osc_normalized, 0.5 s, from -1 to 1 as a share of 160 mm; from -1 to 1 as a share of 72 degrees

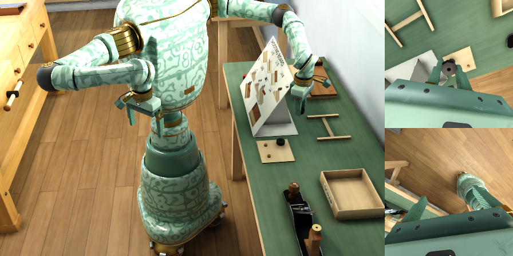R 329 -380 298, -1 0 -100, -99 -15 1, 110. L 567 183 182, 1 0 -100, 18 -98 0, 32. Base. Camera 1286 -1091 1157, -58 56 -59, 72 70 -4

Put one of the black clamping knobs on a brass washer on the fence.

[0.000, 0.000, 0.000, 0.000, 0.000, 0.000, -1.00, -0.041, 0.708, 0.082, -0.002, 0.005, 0.305, 0.59, 0.000, 0.000, 0.000]
